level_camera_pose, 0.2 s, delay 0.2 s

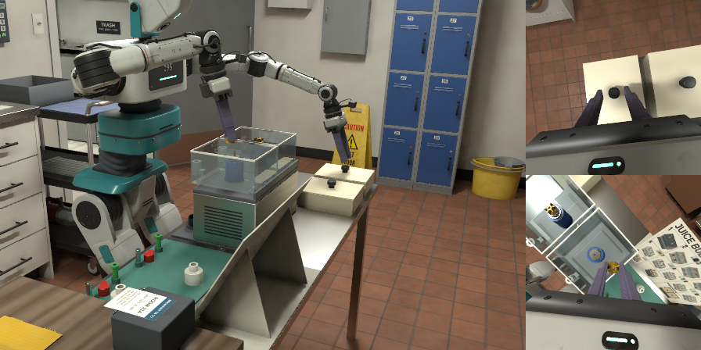R -78 360 1403, 25 97 6, 27 -1 -96, 26. L 338 568 1934, 32 94 -13, -39 0 -92, 50. Base. Camera 687, 1 32 95, 100 -3 0
R480590601525597506527499404026 L584642733532594487461500408050 B500500500

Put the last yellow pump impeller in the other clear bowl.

R482595616524597492469500405015
